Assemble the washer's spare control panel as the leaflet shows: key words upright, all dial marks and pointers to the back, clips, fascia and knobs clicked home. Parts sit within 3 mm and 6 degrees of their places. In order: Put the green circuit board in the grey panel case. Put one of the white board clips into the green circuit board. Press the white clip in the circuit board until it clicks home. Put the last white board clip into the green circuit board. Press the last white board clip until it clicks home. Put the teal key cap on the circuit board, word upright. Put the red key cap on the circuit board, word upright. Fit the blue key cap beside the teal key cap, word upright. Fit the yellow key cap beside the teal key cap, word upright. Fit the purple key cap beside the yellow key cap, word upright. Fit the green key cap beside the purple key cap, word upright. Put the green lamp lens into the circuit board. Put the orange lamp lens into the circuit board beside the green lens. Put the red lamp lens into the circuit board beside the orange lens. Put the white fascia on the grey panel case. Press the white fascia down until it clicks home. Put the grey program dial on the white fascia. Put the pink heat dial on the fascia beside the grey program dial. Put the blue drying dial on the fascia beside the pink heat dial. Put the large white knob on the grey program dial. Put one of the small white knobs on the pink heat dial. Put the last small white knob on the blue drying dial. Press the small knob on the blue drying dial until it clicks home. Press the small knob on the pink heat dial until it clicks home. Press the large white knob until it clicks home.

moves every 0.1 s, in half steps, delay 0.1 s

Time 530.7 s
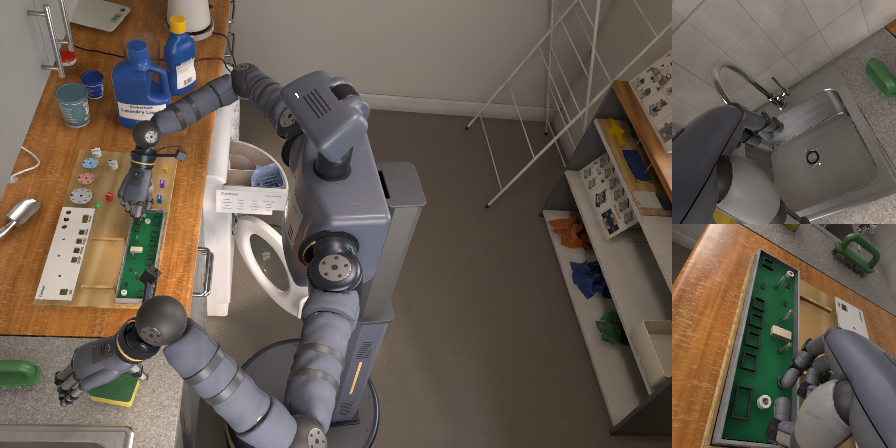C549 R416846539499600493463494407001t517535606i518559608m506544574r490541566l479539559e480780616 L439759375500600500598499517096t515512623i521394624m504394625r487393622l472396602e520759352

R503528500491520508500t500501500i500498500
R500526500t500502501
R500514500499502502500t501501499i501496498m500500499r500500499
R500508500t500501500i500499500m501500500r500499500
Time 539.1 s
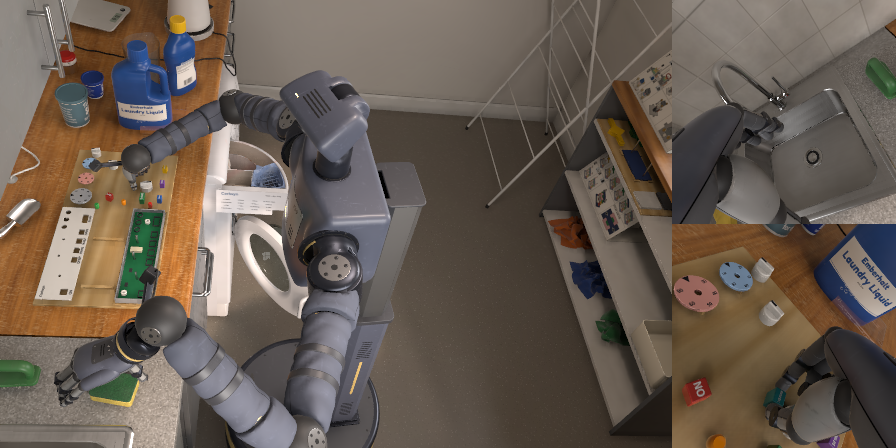C549 R400851572500600500468500595005t515533624i515561625m507544572r490540564l478539558e469796601 L439759375500600500598499517096t515512623i521394624m504394625r487393622l472396602e520759352

hold
hold
hold
R500478500
R502456497500496500500
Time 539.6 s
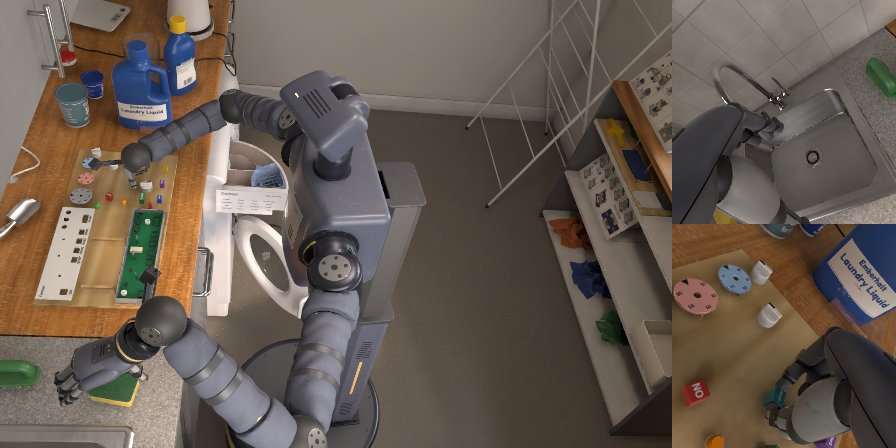C549 R400850572500600500468500595005t515533624i515561625m507544572r490540564l478539558e469795601 L439759375500600500598499517096t515512623i521394624m504394625r487393622l472396602e520759352

R507454480500474500500
R515464464500450500500
R520476455497438500500
R521486453497434500500e524472531
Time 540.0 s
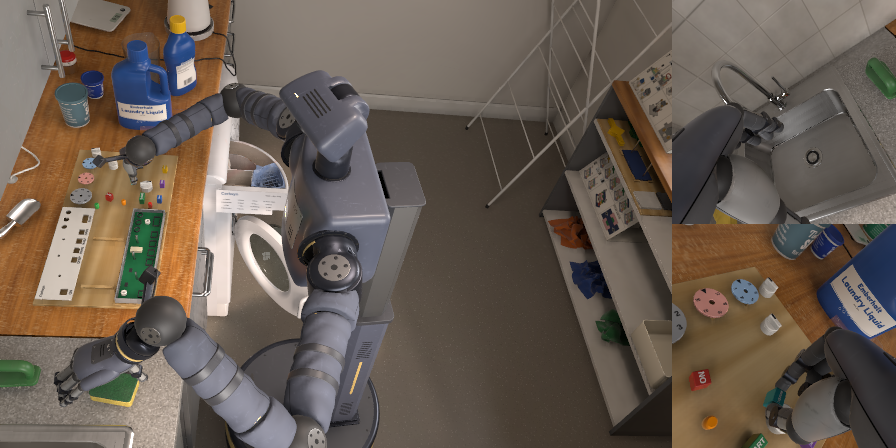C549 R403840565500600499441500580005t515533624i515561625m507544572r490540564l478539558e472791606 L439759375501600500598499517096t515512623i521394624m504394625r487393622l472396602e520759352

R521494453497432500500e524468531
R519496452497432500500
R519498452497434500500
R519498452497434500500
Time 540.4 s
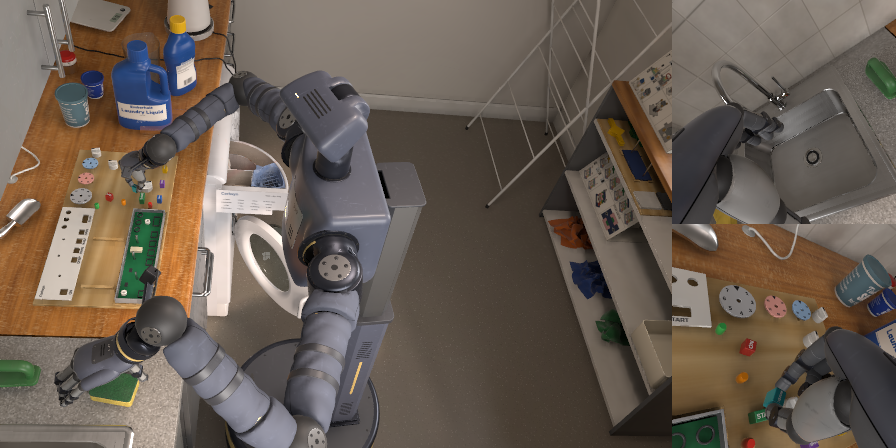C549 R407839556500600498412501547005t515533624i515561625m507544572r490540564l478539558e477785612 L439759375500600500598499517096t515512623i521394624m504394625r487393622l472396602e520759352

R519498452496434502500
R519500452496434502500
R518500453498434503500
R518500453498432503500
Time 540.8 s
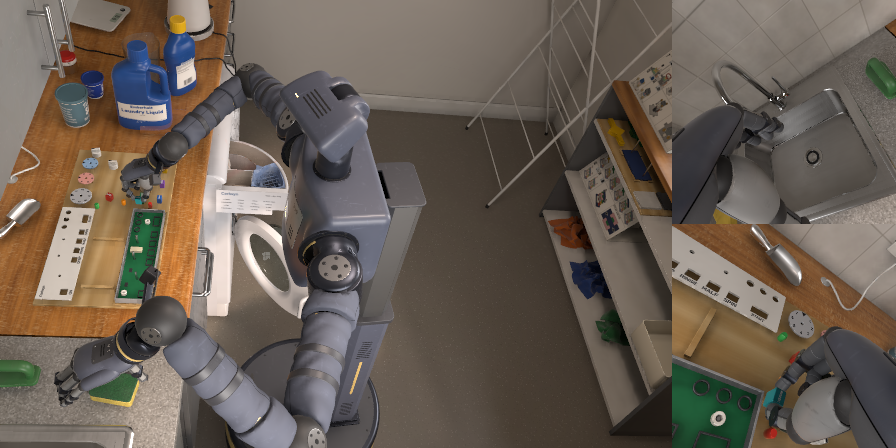C549 R411839546500600497400500498005t515533624i515561625m507544572r490540564l478539558e480781615 L439759375500600500598500517096t515512623i521394624m504394625r487393622l472396602e520759352

R519500452496432502500
R518500453496434502500
R518500453496434502500
R517500452496434502500
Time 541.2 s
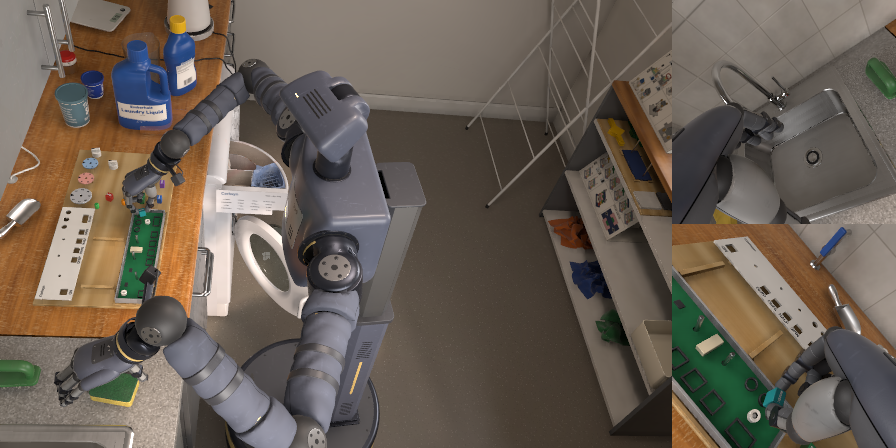C549 R416839534500600496417498444005t515533624i515561625m507544572r490540564l478539558e480780616 L439759375500600500598500517096t515512623i521394624m504394625r487393622l472396602e520759352

R517502452498434503500
R518504453498434503500
R519504452498432503500
R518506451498432503500e462512473
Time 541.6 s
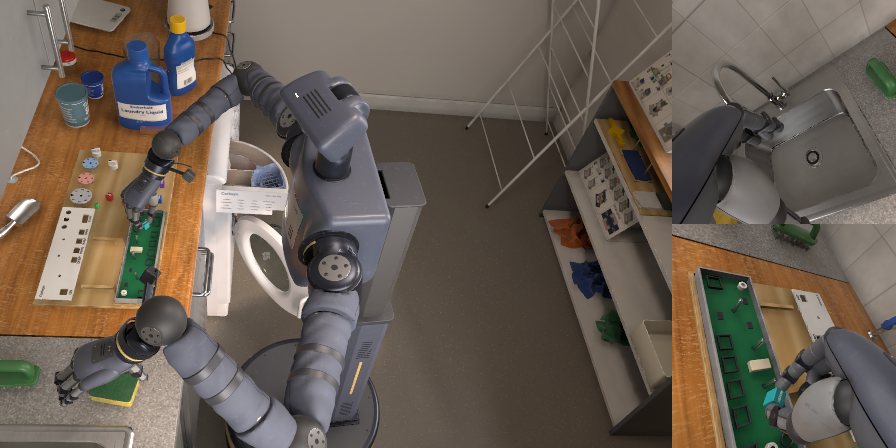C549 R419840525501600495448496415005t515533624i515561625m507544572r490540564l478539558e475782612 L439759375500600500598500517096t515512623i521394624m504394625r487393622l472396602e520759352

R518510453498432503500e460520467
R517514455496436505500e464530462
R514526465498454503500e473530466
R509532482499472502500e483522477
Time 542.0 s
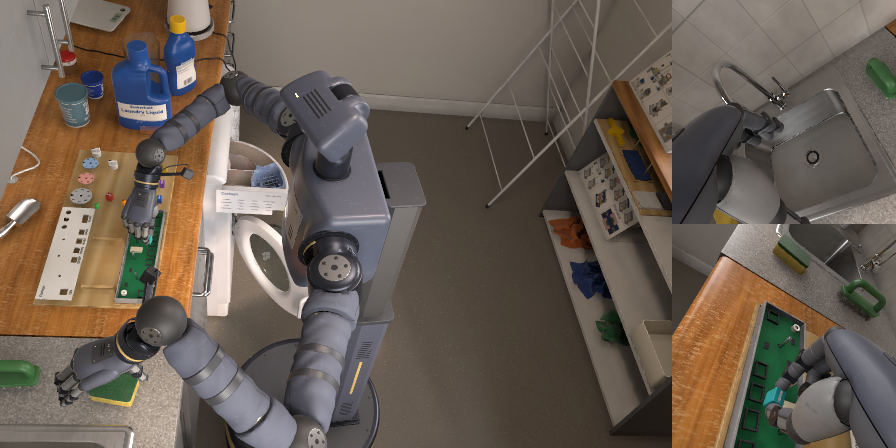C549 R423842514501600493494493400005t515533624i515561625m507544572r490540564l478539558e467787605 L439759375500600500598499517096t515512623i521394624m504394625r487393622l472396602e520759352

R505522494
hold
hold
hold
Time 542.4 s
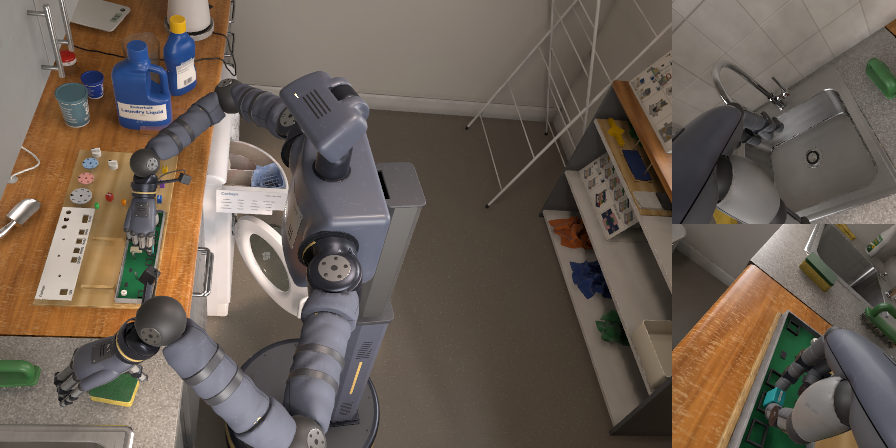C549 R424846513501600493502493400005t515533624i515561625m507544572r490540564l478539558e466789603 L439759375500600500598500517096t515512623i521394624m504394625r487393622l472396602e520759352

R500502500
R498504499500500503500
R498506499
R500506500
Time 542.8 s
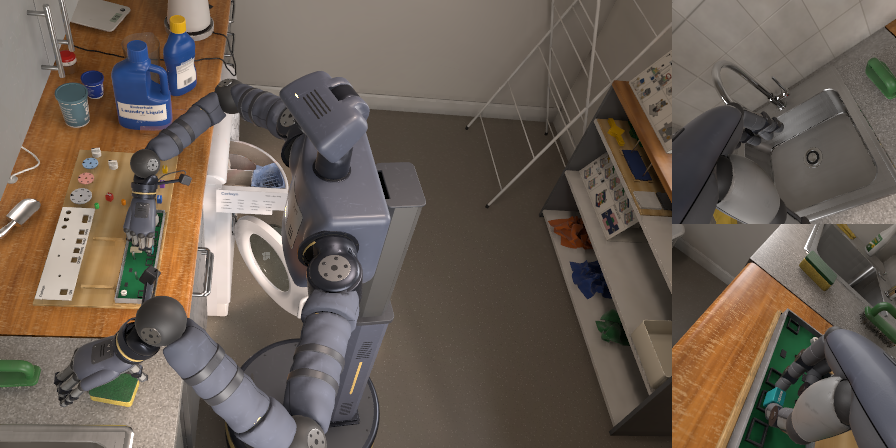C549 R424847513500600493502493400005t515533624i515561625m507544572r490540564l478539558e466789603 L439759375500600500598499517096t515512623i521394624m504394625r487393622l472396602e520759352

R502506501
R502506501
hold
hold
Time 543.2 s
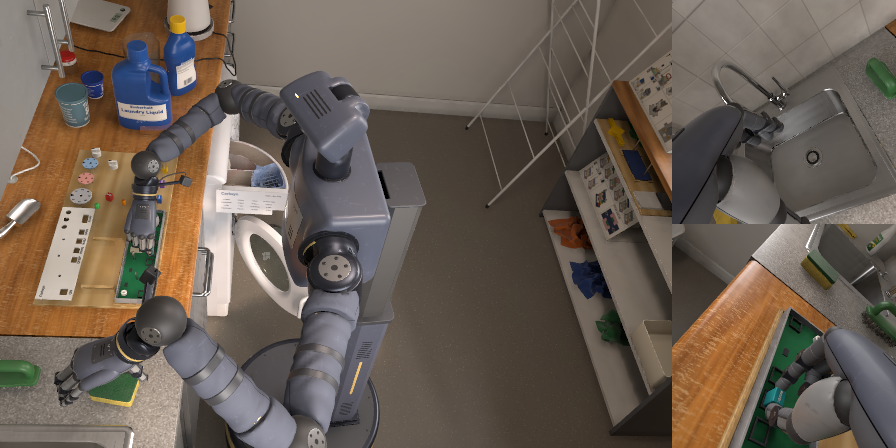C549 R424848513500600493502493400005t515533624i515561625m507544572r490540564l478539558e467789603 L439759375500600500598499517096t515512623i521394624m504394625r487393622l472396602e520759352

R500500500
hold
Rt501502500i500498500
Rt500501500i500499500
Rt500499500i500501500
Rt500498500i500502500
Rt500496500i500504500
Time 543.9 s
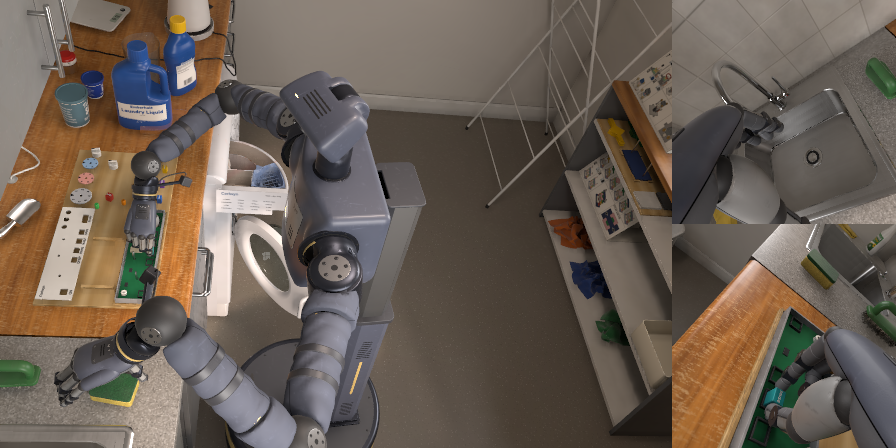C549 R424848513500600493502493400006t515532625i515562626m507544572r490540564l478539558e467789603 L439759375500600500598499517096t515512623i521394624m504394625r487393622l472396602e520759352

hold
Rt500497500m500500501r500500501l500500501
Rm500500502r500500502
Rl500500502
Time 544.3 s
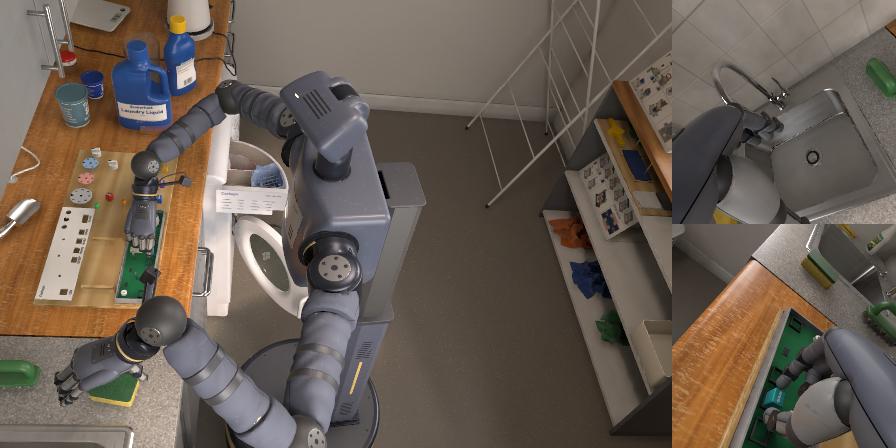C549 R424848513500600493502493400012t515528625i515565626m507543573r490540565l478539559e467789603 L439759375500600500598499517096t515512623i521394624m504394625r487393622l472396602e520759352

hold
Rr500500501
R500496500
R499488502
R495472506500502500500
R487462517500504500500m500500501
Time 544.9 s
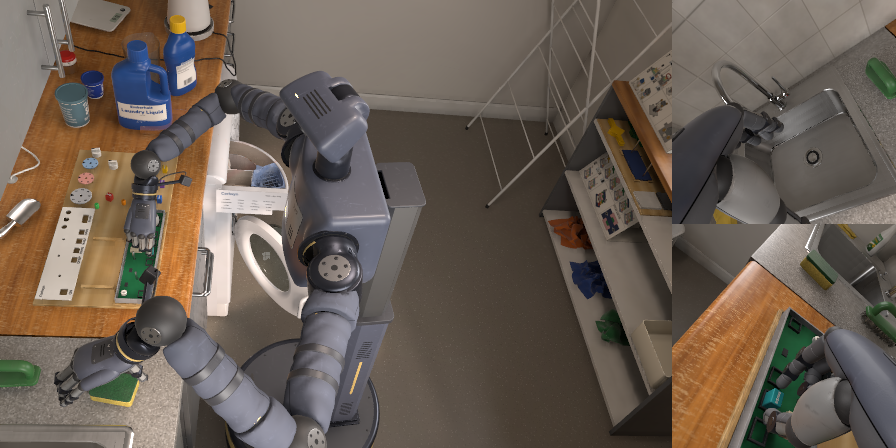C549 R423845514500600493501493400012t515528625i515566626m507544574r490540566l478539560e467788604 L439759375500600500598499517096t515512623i521394624m504394625r487393622l472396602e520759352

R468470538503508500500
R452486559504512498500
R441494573503516500500
R436496580503518500500
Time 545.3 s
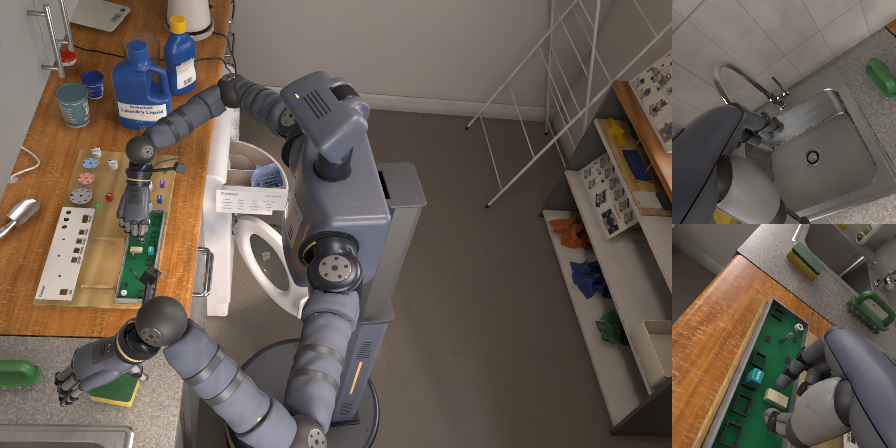C549 R416841523500600494495494400012t515528625i515566626m507543574r490540566l478539560e468785607 L439759375500600500598500517096t515512623i521394624m504394625r487393622l472396602e520759352

R434498583504518498500
R431500583504518498500e498486503
R432500582504518501500
R437502578504516501500
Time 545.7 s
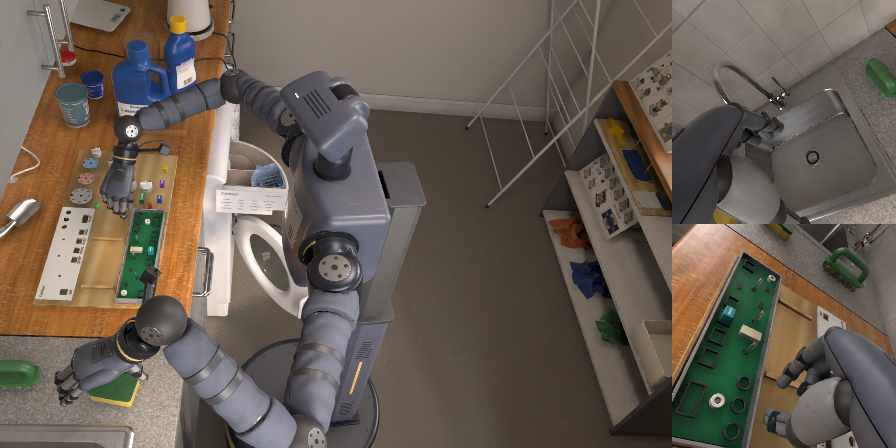C549 R401840541500600497481497402012t515528625i515566626m507543574r490540566l478539560e468782608 L439759375500600500598500517096t515512623i521394624m504394625r487393622l472396602e520759352

R442504572504516501500
R446504564503514500500
R459510549503510500500
R473514535503508500500
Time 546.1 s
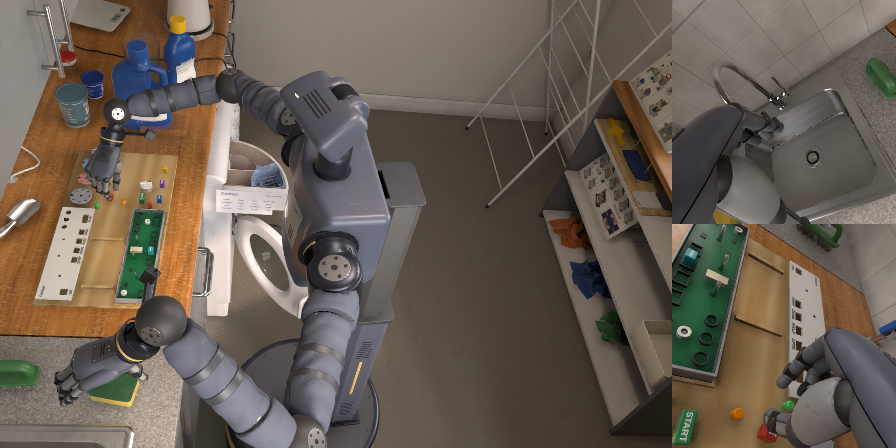C549 R388842557500600499469499405012t515528625i515566626m507543574r490540566l478539560e466783605 L439759375500600500598500517096t515512623i521394624m504394625r487393622l472396602e520759352

R487510517
hold
R500500500
hold
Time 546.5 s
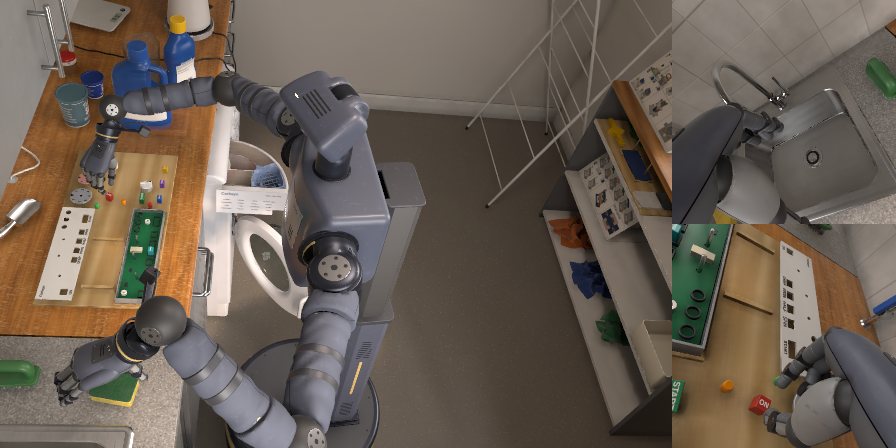C549 R386843559500600500468500405012t515528625i515566626m507543574r490540566l478539560e465783605 L439759375500600500598500517096t515512623i521394624m504394625r487393622l472396602e520759352

R500502500
R501512498502500501500
R501524498500502503500
R501530498
R500528500500500500500
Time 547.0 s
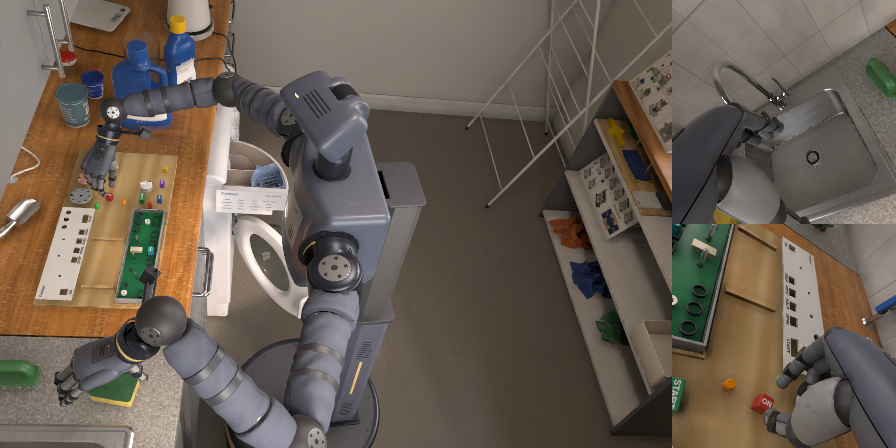C549 R386848559499600500467500406012t515528625i515566626m507543574r490540566l478539560e466785604 L439759375500600500598499517096t515512623i521394624m504394625r487393622l472396602e520759352

R500522500
R500518500
hold
hold
